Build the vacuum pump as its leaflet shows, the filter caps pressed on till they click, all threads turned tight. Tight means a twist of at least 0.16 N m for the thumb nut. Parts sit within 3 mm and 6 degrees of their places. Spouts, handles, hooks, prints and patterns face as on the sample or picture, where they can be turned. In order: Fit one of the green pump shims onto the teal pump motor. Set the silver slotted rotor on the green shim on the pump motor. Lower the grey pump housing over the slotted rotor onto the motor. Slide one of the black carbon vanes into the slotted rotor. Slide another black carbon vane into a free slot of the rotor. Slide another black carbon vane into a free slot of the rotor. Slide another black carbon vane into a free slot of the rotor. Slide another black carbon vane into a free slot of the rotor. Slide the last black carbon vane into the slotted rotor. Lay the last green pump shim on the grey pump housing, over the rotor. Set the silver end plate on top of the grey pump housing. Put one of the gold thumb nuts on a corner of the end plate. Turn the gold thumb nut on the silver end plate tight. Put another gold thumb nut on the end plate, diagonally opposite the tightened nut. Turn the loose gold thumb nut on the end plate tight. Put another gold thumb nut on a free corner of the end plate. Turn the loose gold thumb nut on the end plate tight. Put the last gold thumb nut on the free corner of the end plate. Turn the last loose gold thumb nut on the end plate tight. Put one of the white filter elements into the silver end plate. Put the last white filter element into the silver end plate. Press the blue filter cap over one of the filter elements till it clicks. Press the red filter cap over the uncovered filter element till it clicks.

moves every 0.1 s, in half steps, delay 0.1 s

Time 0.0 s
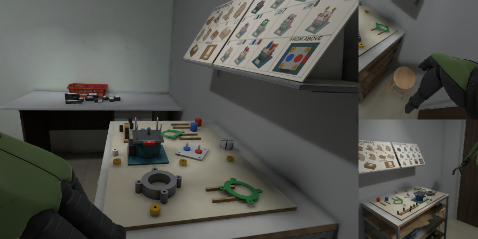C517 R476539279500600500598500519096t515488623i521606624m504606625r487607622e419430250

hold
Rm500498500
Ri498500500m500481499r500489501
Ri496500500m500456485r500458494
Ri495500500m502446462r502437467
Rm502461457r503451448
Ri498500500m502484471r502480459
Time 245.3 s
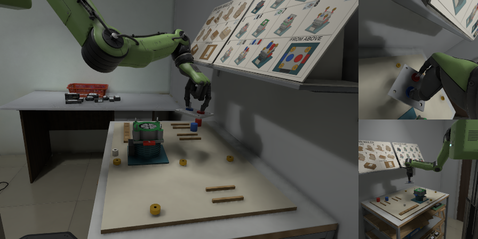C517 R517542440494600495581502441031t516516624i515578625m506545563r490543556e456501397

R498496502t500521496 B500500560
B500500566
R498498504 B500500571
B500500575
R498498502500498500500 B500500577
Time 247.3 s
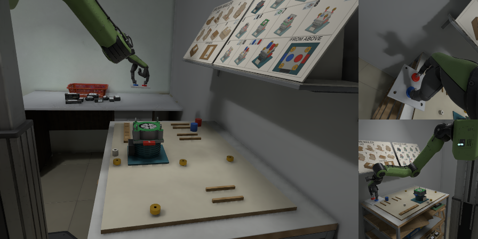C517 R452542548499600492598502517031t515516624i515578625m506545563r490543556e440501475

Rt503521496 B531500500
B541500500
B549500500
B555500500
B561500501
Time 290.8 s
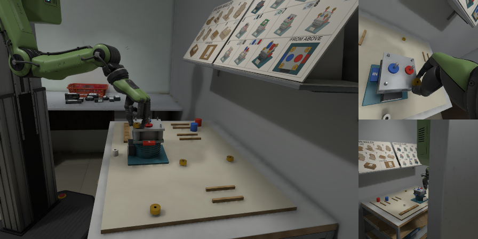C517 R471556416498600494595500468010t515530624i515566625m506544574r490540566e378518440

R500500498511518495500t503525491i505473490m500500497r500500497
R498498496515524494500t504526490m500500497r500500497
R498498498517528492500t503523491i498478491m500500497r500500497
R500498502519530490500t507525490i490479490m500500497r500500497
R500498500517530488500t510524491i492477489m500500497r500500497
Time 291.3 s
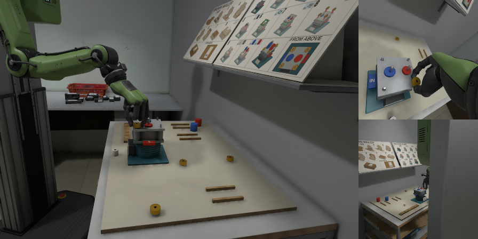C517 R471556416504600507587500450005t509533623i523562625m506544569r490540561e376518439

R496498496517530488500t514524491i501476490m500500497r500501497
R493498493518528486500t515525490m500500497
R494500495516524486500t516525491m500500497r500501498
R494500497513520489500
R494498495507512493500
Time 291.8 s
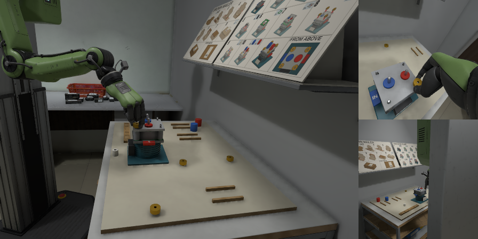C517 R471556416519596519572500430007t511531623i515563625m507544564r490541557e372520438

R496498498502504498500t513525490i504476490m500501499r500502499
R500498500496494504500
R500498500491486509500
R500498500489482511500
R500498500489484511500
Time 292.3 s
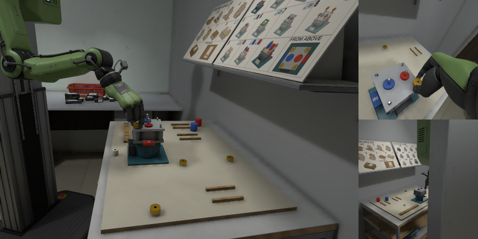C517 R471556416515597517576500435008t513531624i515563625m507545563r490543556e373519438

R500498500493490505500
hold
R498498500500500500500
hold
Rt508519493i503482493
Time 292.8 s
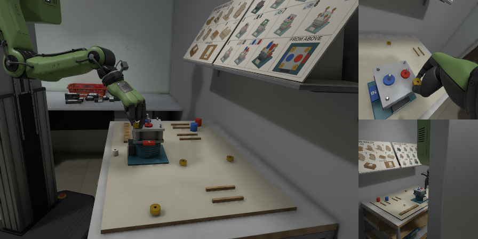C517 R471556416511598514579500438008t515531624i515563625m507545563r490543556e374519438

Rt503507498i501494498
R500498502t500499500i500501500
Rt500498500i500502500
R500500500498498500500t501497500i500502500
R500500498493490505500t501496500i500503500
R500498498487480511500t501496500i500503500m500499505r500498504
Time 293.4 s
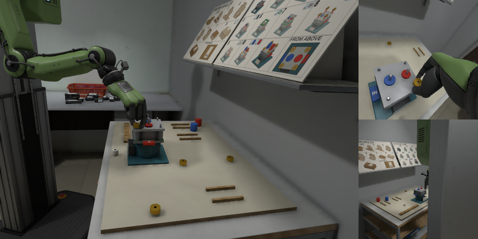C517 R471556416511598513580499440013t514528624i515567625m507545563r490543556e375519439

R502498500483474510500m500499506r500497506
R502500502483472510500m500500506r500498508
R502498504483474508500t500499501m500500503
R502498504483474506500m500500502r500500504
R502500504483472506500i500499500m500500502
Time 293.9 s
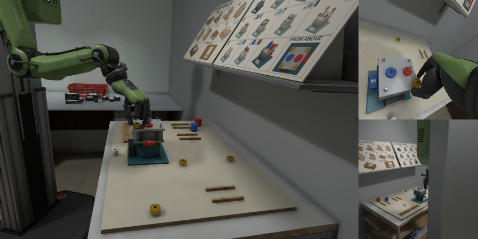C517 R471556416500600499592500461018t515524624i515570625m507544570r490541564e377518439

R502500504483472506500
R499500506483472506500m499500502
R499500506481472504500m499500502
R500502504482474502500m500500502
R500500504482474502500
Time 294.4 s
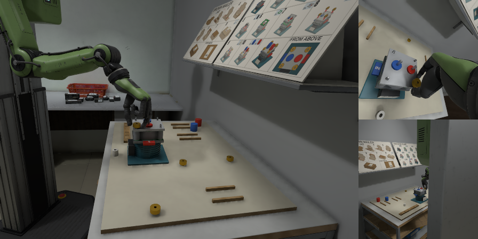C517 R471556417498598480599500489018t515524625i515569626m506544573r490540566e377518441

R500500504484476500500m500500501
R500500504486482500500
R500500502492490501500
hold
hold
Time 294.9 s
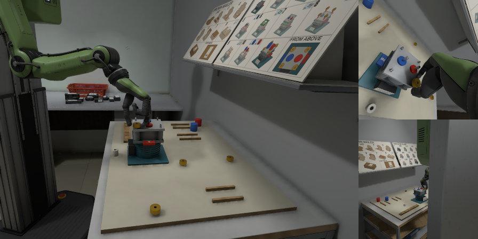C517 R471556417501595470600500503018t515524625i515569626m506544574r490540566e376519442

Rt501505500i500496500
R500502500t501506500i500495500
Rt500506500i500495500
Rt500505500i500494500
Rt500500499i500497500
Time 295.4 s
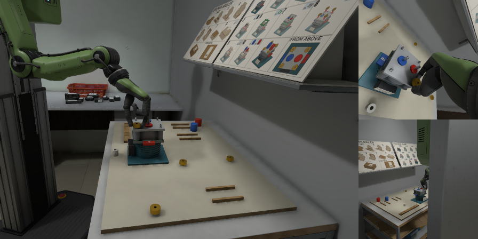C517 R471556417501596470600500503010t515529625i515565626m506544574r490540566e376519442

R500500500500502498500t500510497i501490497m500500499r500500499
R500500498506508499500t502520493i503481493m500500497r500500497
R500500498512516499500t503528490i505474489
R500500496516524500500t503527490m500500497r500500497
R500498496518528498500t504527490m500500497r500500497
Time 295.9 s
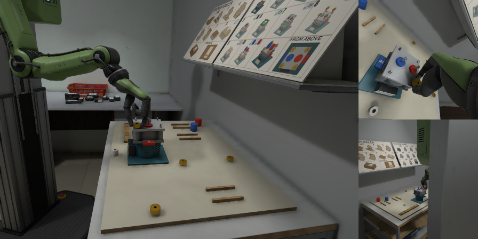C517 R471556417499598478600499492008t514531624i515562625m506544571r490541562e377519441

R500498496520528498500m500500497
R499498494519530496500m500500497r500500497
R499498494519530496500
R498500496519528496500t508528489m500500497r500501497
R496500496517526494500
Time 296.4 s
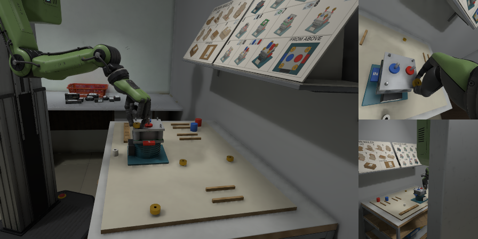C517 R472556417499600498593500463007t509531624i516562625m506544566r490541558e378518440

R496498496513522493500t511528490m500500497
R498500496506512497500t512527490r500501499
hold
R498498498496494504500t514528489i503476490m500501499r499501499
R498500500491486505500
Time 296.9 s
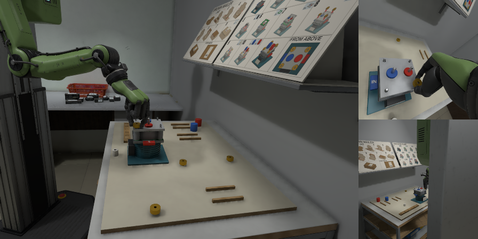C517 R471556416501600502591500458007t509531624i517562625m506545563r490542556e377518439

R498500500489482505500
R500500500489482505500
R500500500494490503500t513527489
hold
hold
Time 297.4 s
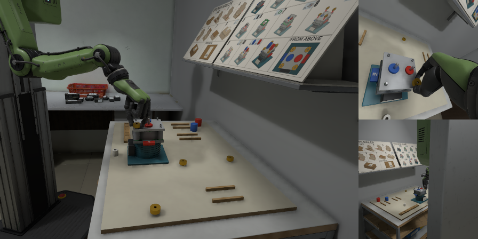C517 R471556416498600494595500469008t513531624i518562625m506545563r489543556e378518440

hold
Rt509521493i501481493
Rt503507498i500493498
Rt500499500i500501500
Rt501498500i501502500
Rt502497500i501503500
Rt502496500i501504500
Rt502494500i499507500m500499505r500498504
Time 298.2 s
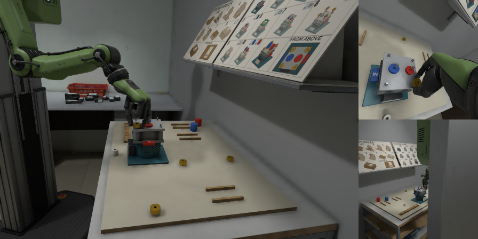C517 R471556416498600494595500468013t513527624i518565625m506545563r489543556e378518440

Rt501496500i497504500m500498507r501497506
Rt501498500m500498508r501498508
Rt501500500m500500506
Rr500500504
hold
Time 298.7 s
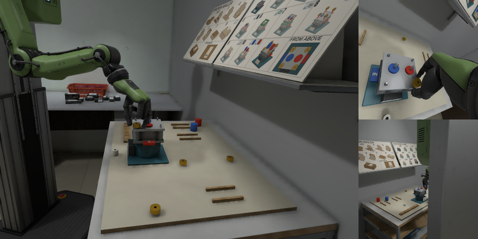C517 R471556416498600494595500468019t515523624i515570625m506544573r490540565e378518440

Rm500500501
Rm500500501
hold
R500488500
R500468500500502500500
R500462482502512500500
R501474452506524501500
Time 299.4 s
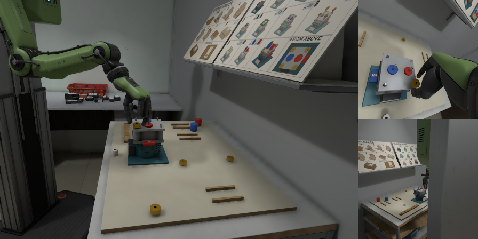C517 R471552416498600495594500467019t515523624i515570625m506544574r490540566e379517438

R501484424504530500500
R498488407500530502500
R497486399498528502500
R495486399496528502500
R493484399496526500500
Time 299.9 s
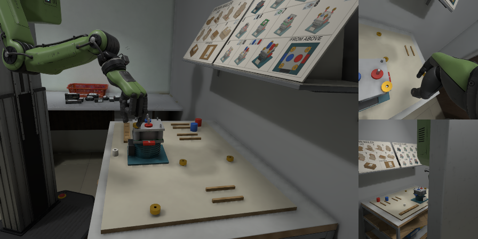C517 R471547391496600497580502441019t515523624i515570625m506544574r490540566e382511424

R491482398496526500500
R487482398496526500500
R485484400498526500500
R485482400498526500500
R483480399498526498500
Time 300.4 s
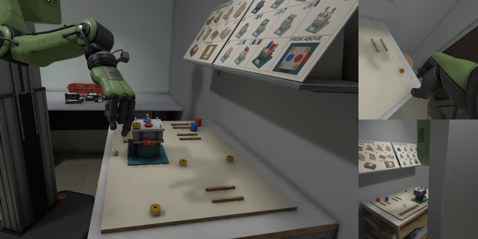C517 R468543363495600496563500422019t515523624i515570625m506544574r490540566e386501412

R481480401500528498500
R479480401502528496500
R477478401503528494500
R473478402503526494500
R471478416503522494500
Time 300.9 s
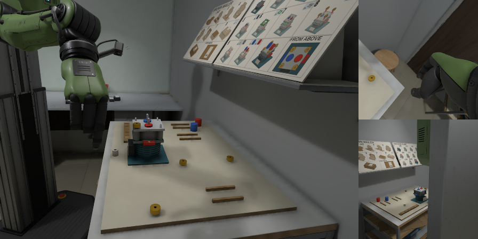C517 R463538338497600499542500409019t515523624i515570625m506544574r490540566e392486401

R475480437500516496500
R482488464500508498500
R491494487
R498498498498502500500
hold
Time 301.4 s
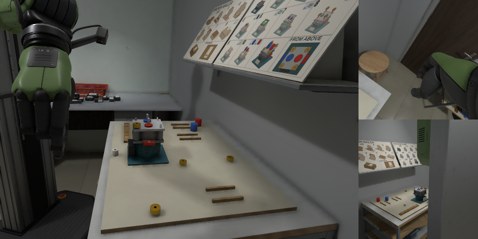C517 R459534326500600500533500406019t515523624i515570625m506544574r490540566e394479397

R498500500500500500500
hold
R500500502
hold
hold
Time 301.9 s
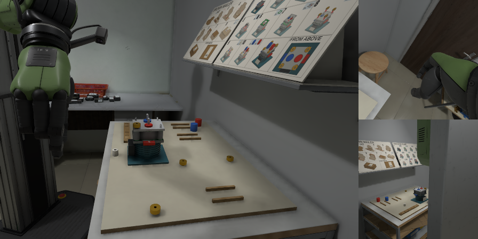C517 R458534326500600500533500406019t515523624i515570625m506544574r490540566e394480397

B500500505
B500500519
B500500537
R506498505 B500500551
B500500556
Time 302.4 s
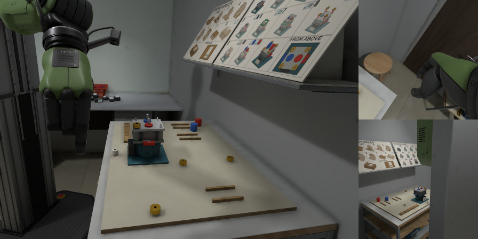C517 R471535336500600500540500408019t515523624i515570625m506544574r490540566e404479403

B500500551
B500500537
B500500517
R496500496
R497500494
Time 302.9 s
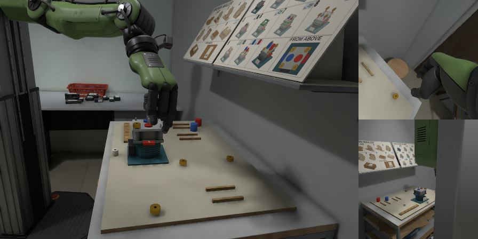C517 R493534357500600500552500415019t515523624i515570625m506544574r490540566e414480412

R500500498
hold
hold
hold
hold
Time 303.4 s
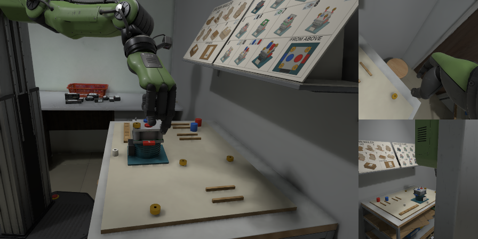C517 R493534356500600500552500414019t515523624i515570625m506544574r490540566e414479411

R500502500
R500508500e500508500
R500518502e500522500
R500532500e500534500
R500542500e500540500
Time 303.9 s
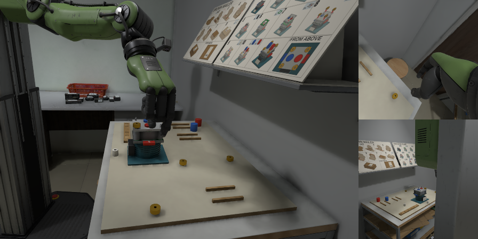C517 R492539356500600500552500414019t515523624i515570625m506544574r490540566e414484411

R500550500e502540500
R500548500e502540500
R502544500e502540500
R502544500e500542500
R500544502e500544500
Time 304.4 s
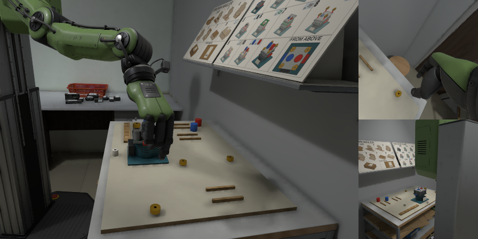C517 R493551355500600500552500415019t515523624i515570625m506544574r490540566e415495412

R500542502e498544500
R500542500e500542500
R500542500e500542500
R500540500e500542500
R500542500e500542500
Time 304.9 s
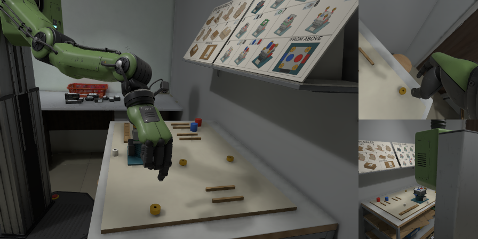C517 R493564356500600500552500415019t515523624i515570625m506544574r490540566e415507412

R500544500e500542500
R500542500e500542500
R500540500e500542500
R500542500e500542500
R500538500e500542500
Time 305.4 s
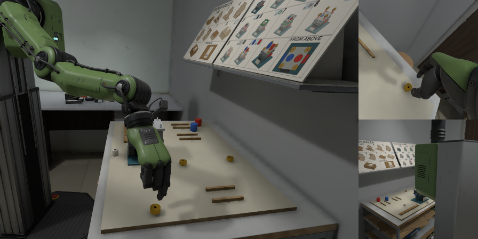C517 R492575355500600500552500415019t515523624i515570625m506544574r490540566e415519412

R500530500e498542498
R500518500e498530498
R500506502
hold
hold
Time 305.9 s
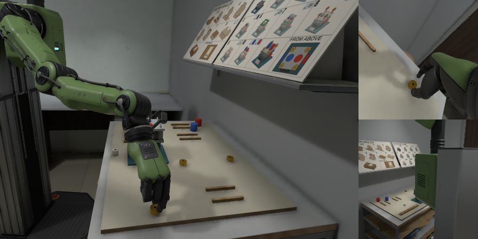C517 R493580355500600500552500414019t515523624i515570625m506544574r490540566e414525411

hold
R500502500
hold
hold
R500502502
hold
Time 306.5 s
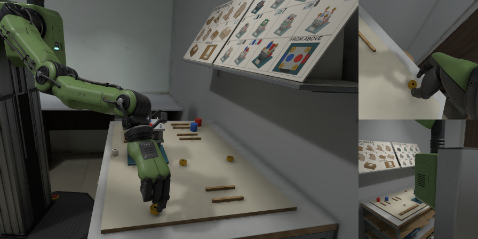C517 R493580355500600500552500414019t515523624i515570625m506544574r490540566e414525411

hold
hold
R502518500500498500500
R502532502500496500500
R502524502500496500500
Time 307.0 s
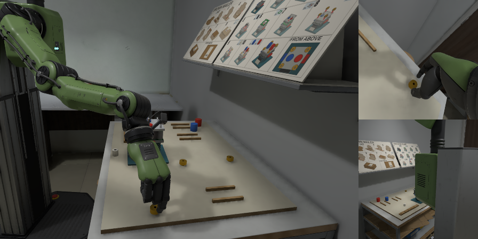C517 R493583356500600500553500415019t515523624i515570625m506544574r490540566e415525412

hold
hold
R500500502
Rt500504500i499496500
Ri499495500
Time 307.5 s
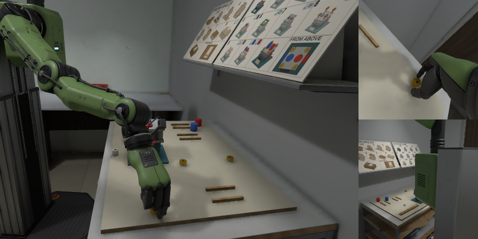C517 R493585356500600500554500416018t515524624i515570626m506544574r490540566e415525412

Rt500504500i500494500
Rt500504500i500494500
Ri501494500
Rt500501500i500498499
Rt501504499i501494498
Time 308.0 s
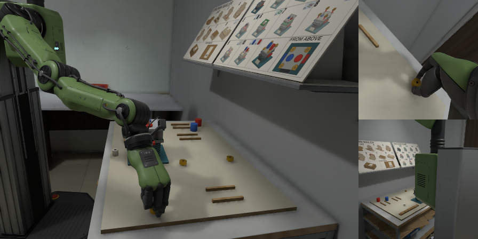C517 R493585356500600500554500416011t515527624i515563626m506544574r490540566e415525412

Rt501510497i501490496m500500497r500500497
Rt501515496i502486496
Rm500500497r500500497
Rm500500497r500500497
Rm500500497
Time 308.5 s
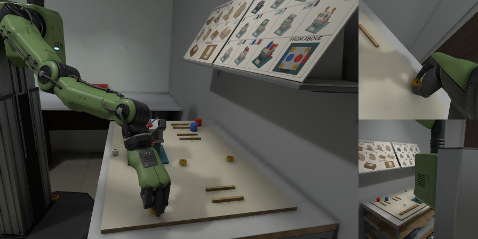C517 R493585356500600500554500416009t515529624i515562625m507544570r490540562e415525412

Rt502514496m500500497r500500497
hold
Rm500500497r500501497
R500498500
R500498498t502513496m500500497r500501498
hold
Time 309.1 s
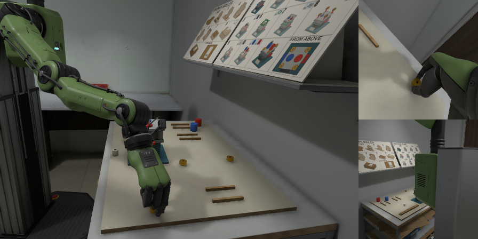C517 R493585356500600500554500416009t515529624i515562625m507544565r490541557e416524412

Rm500501498r500501499
hold
hold
R502480502498500500500r500501499
R503458506496498502500
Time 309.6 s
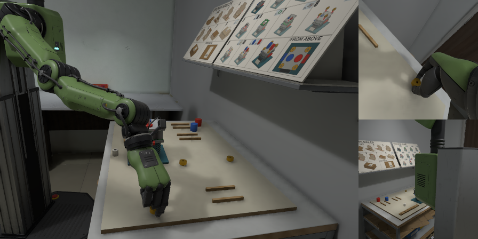C517 R493583356500600499554499416010t515529624i515562625m507545563r490542556e415525412

R507444525494492503500
R513438546491484505500
R519440565494482503500
R524446573498482502500
R525452579500482502500
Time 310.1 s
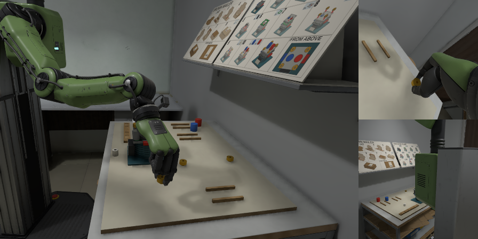C517 R497568368498600494564496424010t515529624i515562625m507545563r490543555e413531414

R523456583502484502500
R518460589504484500500
R514464590504484500500
R508468589504484500500
R502470591504484500500
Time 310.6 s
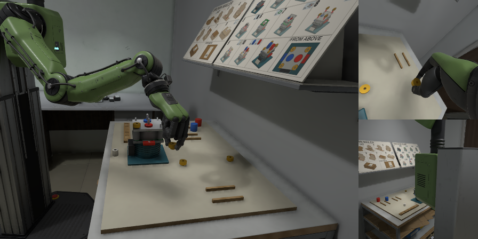C517 R501557392498600495576498435010t515529624i515562625m507545563r490543555e415535422

R496474592504484500500
R489476593504484498500
R481478592504484498500
R475480592504484500500
R468484591506484501500
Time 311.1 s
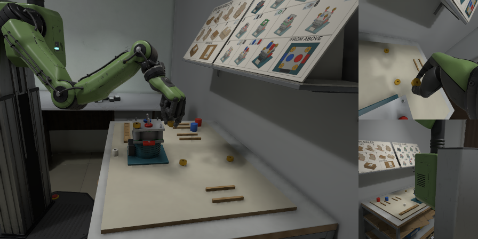C517 R497551417500600499585499447010t515529624i515562625m507545563r490543555e414542431

R462488588504482500500
R456492586504480500500
R453498577502480500500
R466510552500484500500
R485518526498488500500
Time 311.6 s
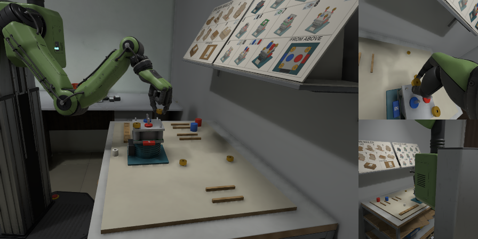C517 R486550438501600501593500462010t515529624i515562625m507545563r490543555e409550441

R497514510
hold
R502500502502500502500
hold
R500500500500500500500
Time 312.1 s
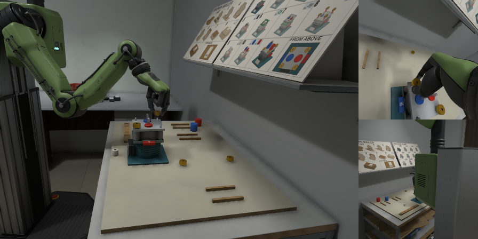C517 R486551439500600500594500465010t515529624i515562625m507545563r490543555e408551442

hold
hold
R500502500500500498500
R500504500
R500506500498500496500
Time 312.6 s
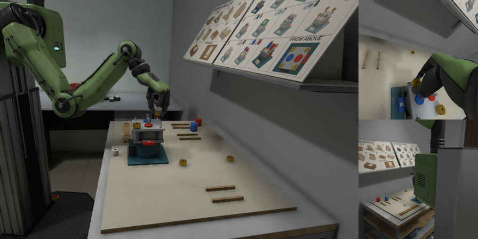C517 R486552439501600500594499465010t515529624i515562625m507545563r490543555e407552442

R500508500
R500510500500500500500
R500510500
R500512502
R500510502
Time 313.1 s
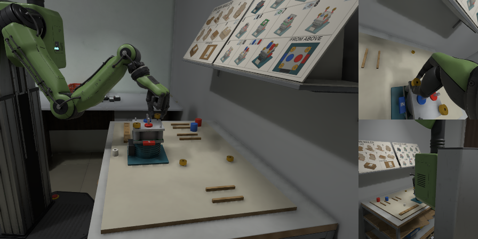C517 R486555439502600500594498465010t515529624i515562625m507545563r490543555e405553442

R500506500
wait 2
Rt501508498i501492497
Rt500501500i500499500
Rt500499500i500501500
Rt500498500i500502500
Rt500497500i500503500
